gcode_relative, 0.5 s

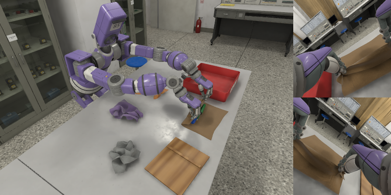R 793 -87 868, 13 0 -99, 99 1 13, 0, tips 14 42 125, 22 53 126, 2 49 125, -12 47 122. L 794 94 868, 13 0 -99, -99 -1 -13, 0, tips 16 -42 126, 22 -53 127, 4 -49 126, -12 -47 122. Base. Camera 1009 -853 1543, -45 67 -59, 84 54 -4

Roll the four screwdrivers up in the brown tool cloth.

T1 G91 G1 X18.6 Y0.2 Z-13.2 A0.0 B-4.2 C0.0 S0.0
T2 G91 G1 X17.4 Y-0.2 Z-13.2 A0.0 B-3.9 C0.0 S0.2
